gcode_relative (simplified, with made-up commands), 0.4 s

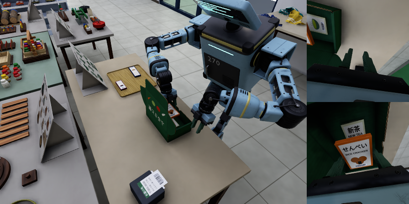R 502 -27 110, 5 30 -95, -99 15 0, 78. L 521 195 163, 25 -4 -97, 14 99 0, 30. Base. Camera 1051 527 888, -45 -58 -68, -79 62 -1

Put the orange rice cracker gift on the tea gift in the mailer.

T1 G91 G1 X0.0 Y0.7 Z-24.7 A0.0 B0.0 C0.0 S67.7
